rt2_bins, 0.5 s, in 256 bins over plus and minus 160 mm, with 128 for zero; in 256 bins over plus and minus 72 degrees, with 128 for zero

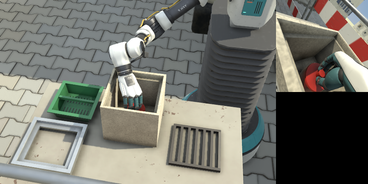R 553 -447 113, 9 2 -100, 81 57 9, 14, tips 15 32 125, 21 62 125, 4 60 126, -12 54 122, -27 56 109. Base. Camera 1464 -278 1145, -69 -12 -72, -17 99 0

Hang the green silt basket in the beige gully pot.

0 128 128 163 128 128 128 146 128 119 128 128 137 128 128 139 128 128 143 128 127 143 128 128 128 128
